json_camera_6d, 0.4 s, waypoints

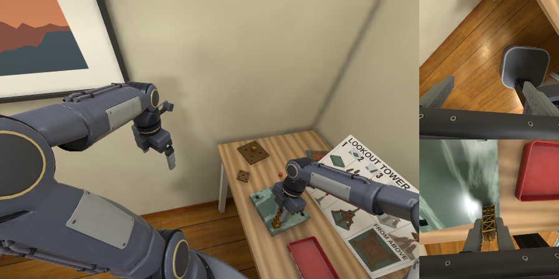R 265 284 711, -10 86 50, 36 50 -78, 20. L -166 56 611, 0 71 71, 82 41 -41, 110. Base. Camera 801, 0 -71 -71
{"right": {"position": [0.265, 0.284, 0.711], "rotation": [0.926, -0.103, 0.363, 0.363, 0.504, -0.783], "gripper": 0.020}, "left": {"position": [-0.166, 0.056, 0.611], "rotation": [0.578, -0.578, 0.577, 0.816, 0.408, -0.409], "gripper": 0.110}, "base": [0.000, 0.000, 0.000]}

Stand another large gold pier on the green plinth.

{"right": {"position": [0.265, 0.285, 0.713], "rotation": [0.926, -0.103, 0.363, 0.363, 0.505, -0.783], "gripper": 0.035}, "left": {"position": [-0.166, 0.056, 0.611], "rotation": [0.578, -0.578, 0.576, 0.816, 0.409, -0.408], "gripper": 0.110}, "base": [0.000, 0.000, 0.000]}
